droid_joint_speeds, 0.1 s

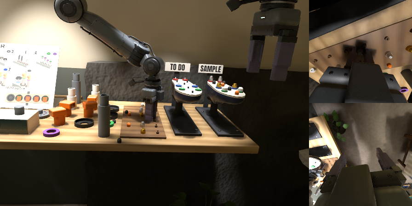R joints 20 -6 -16 82 0 -103 17, 525 -101 285, 0 0 -100, 0 -100 0, 94. L joints -9 12 2 72 -25 -61 -8, 319 325 22, 0 0 -100, -50 -87 0, 26. Torso joints 710. Base. Camera 239 -600 345, 10 96 -27, 99 -8 6

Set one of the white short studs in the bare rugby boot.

[0.00, 0.00, 0.00, 0.00, 0.00, 0.00, 0.00, 0.00, 0.00, 0.00, 0.00, 0.00, 0.00, 0.00, 0.00, 0.89, 0.000, 0.000, 0.000, 0.00]
